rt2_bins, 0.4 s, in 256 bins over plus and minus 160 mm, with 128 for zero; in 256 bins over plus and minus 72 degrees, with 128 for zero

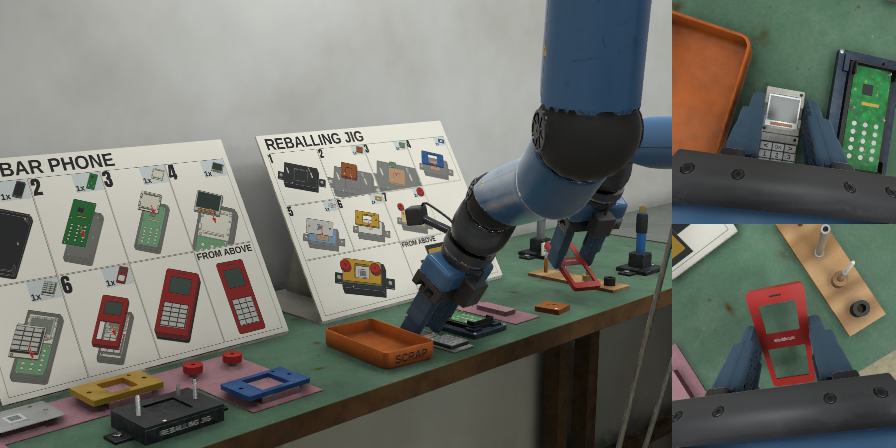R 517 -270 66, 48 -15 -87, -29 -96 0, 47. L 483 71 21, 54 7 -84, 13 -99 0, 38. Base. Camera -501 931 406, 80 -58 -18, -59 -81 0

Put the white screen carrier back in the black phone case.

0 128 128 128 128 128 128 157 128 128 134 127 129 128 182 128 128 128
